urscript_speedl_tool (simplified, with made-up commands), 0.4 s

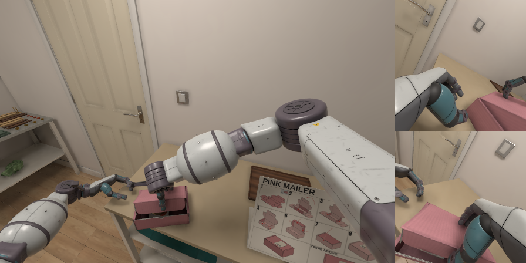R -140 614 458, 0 100 -6, 3 6 100, 80, tips 22 1 154, 30 98 154, 5 106 154. L -360 684 532, 88 42 -22, -23 -1 -97, 37, tips 21 -29 153, 30 -87 154, 6 -86 154. Base. Camera 1542, 0 52 85, 100 0 0

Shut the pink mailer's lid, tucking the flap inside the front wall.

right: speedl(in_tool([-0.003, -0.012, 0.027, -0.28, 0.03, 0.01]), a=5)
right: rq_move(108)
right: set_thumb([-0.001, -0.003, -0.001])
right: set_index([-0.003, 0.002, 0.000])
right: set_middle([0.000, 0.000, 0.000])
left: speedl(in_tool([0.000, 0.000, 0.000, 0.00, 0.00, 0.00]), a=5)
left: rq_move(177)
left: set_thumb([0.000, 0.000, 0.000])
left: set_index([0.000, 0.000, 0.000])
left: set_middle([0.000, 0.000, 0.000])
set_base([0.000, 0.000, 0.000])
